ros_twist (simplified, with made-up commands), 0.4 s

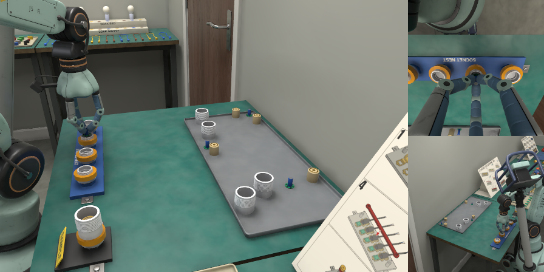R 146 130 70, 0 -1 -100, 49 87 -1, 4, tips 0 -10 146, 8 5 146, -10 6 146. Base. Camera 237 -691 444, 23 86 -46, 97 -26 0

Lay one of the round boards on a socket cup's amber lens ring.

twist: {linear: {x: 0.000, y: 0.000, z: -0.022}, angular: {x: 0.00, y: 0.00, z: 0.00}}
gripper: {position: 0.000}
thumb: {thumb_x: 0.000, thumb_y: 0.000, thumb_z: 0.000}
index: {index_x: 0.000, index_y: 0.000, index_z: 0.000}
middle: {middle_x: 0.000, middle_y: 0.000, middle_z: 0.000}
cmd_vel: {linear: {x: 0.000, y: 0.000}, angular: {z: 0.000}}
